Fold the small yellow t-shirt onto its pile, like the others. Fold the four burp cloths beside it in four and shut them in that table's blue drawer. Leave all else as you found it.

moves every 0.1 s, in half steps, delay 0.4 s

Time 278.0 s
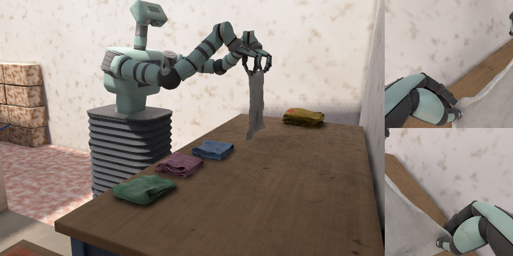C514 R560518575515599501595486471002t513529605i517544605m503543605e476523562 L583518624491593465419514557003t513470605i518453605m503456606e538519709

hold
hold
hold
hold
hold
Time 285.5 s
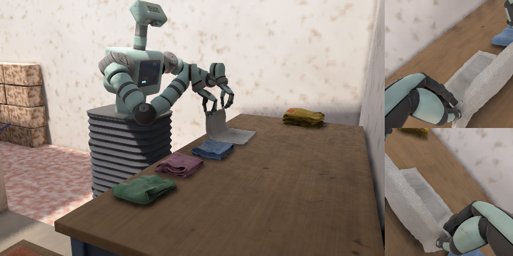C514 R520566594492600506595509471002t513529605i517544605m503543605e452559556 L542566644479597486419490557003t513470605i518453605m503456606e527541737

R541520481502500510500 L539520482510500508500
R537524482502500510500 L537524482510500508500
R535526483502500510500 L533524483510502506500
R533528485504502507500 L531526484507502504500
R531530486504502507500 L529532484507500504500
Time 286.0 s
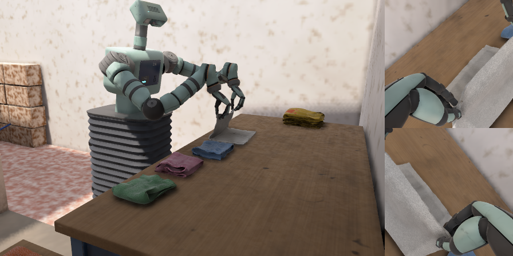C514 R531568589481598509593521472002t513529605i517544605m503543605e459554560 L553568639472596495420479556003t513470605i518453605m503456606e532538725

R530534486502500508500 L527534485507500504500
R528536487502500508500 L526534487507500504500
R526538487502500508500 L526536487507500504500
R524536488501500506500 L524536488507502504500
R518534491501500506500 L518534489507502504500
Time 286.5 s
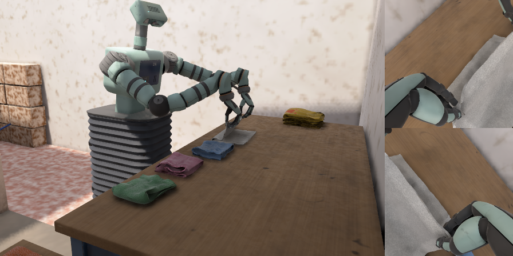C514 R542577585470594513590533472002t513529605i517544605m503543605e465551565 L564577634464593504423468555003t513470605i518453605m503456606e533539714

R515528492501500506500 L515530492505500503500
R511522493501500504500 L509522496502500501500
R507516496500500502500 L506514499502500501500
L501506498
hold
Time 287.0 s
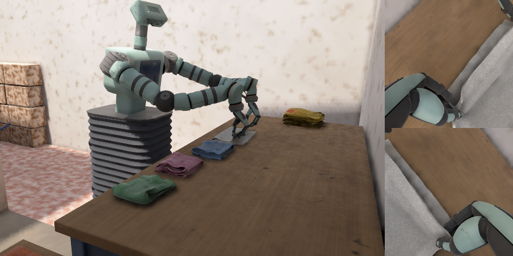C514 R549588581462591516587541473002t513529605i517544605m503543605e471548571 L571588630459590511425459553003t513470605i518453605m503456606e533541703

R496496499
hold
hold
Lm500502499
Rt500498500i501504501m500505501 Lt500502500i500496501m500496500
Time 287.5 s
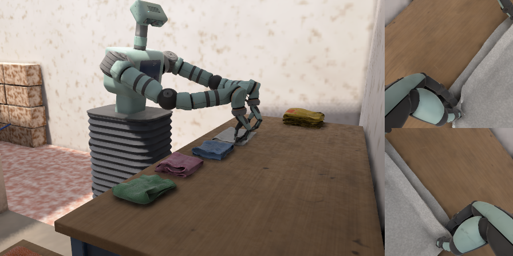C514 R551591581461591516587542473002t513529605i517544605m503543605e473546573 L572591630458590513426458552003t513470605i518453605m503456606e532542699

Rt500492500i501512501m500513501 Lt500509500i500490501m500488500
Rt500488500i500517500m501517500 Lt500513500i500486500m500487499
Ri500514499m501514500 Lm500486499
hold
hold
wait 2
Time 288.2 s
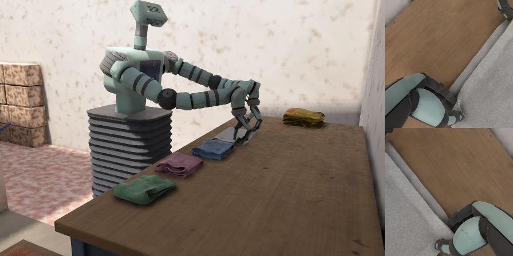C514 R551591580461591516587542473012t513526605i518550606m503550606e473546573 L572591630458590513426458552013t513474605i518447606m503450606e532542699

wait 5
R498496500500500498500
R502496500498500492500 L502496501497500495500
R505494497494500485500 L510494499490500486500
R513494493492500477500 L516494498486500479500
R518498489493500473500 L520496497483500475500
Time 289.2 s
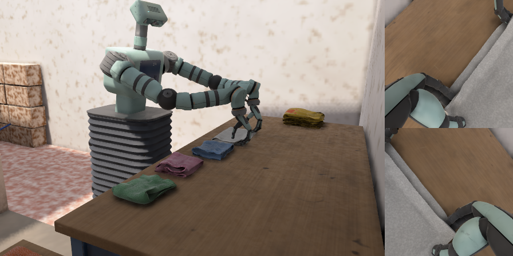C514 R551591580461591516587542473032t513517605i518562605m504561605e473546573 L572591630458590513426458552032t513483605i518438605m503438605e532542699

R522498488493500471500 L526498497481500476500
R524496488491500471500 L528496497481500476500
R524492488491500473500 L526494497484500477500
R518490489494500477500 L520490499487500481500
R507486494496500484500 L510484499493502487500
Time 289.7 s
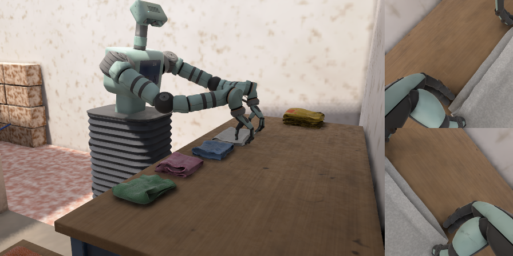C514 R556591578479597510593524471032t513517605i518562605m504561605e470549570 L577591629473596502420477556032t513483605i518438605m503438605e532544704

R497482497498500492500 L500482500498504492500
R495478495497500497500 L496478501502506493500
R492472494497500497500 L496472499504510493500
R489466490498500499500 L494466500504514493500
R489464490498500499500 L494462501506514492500
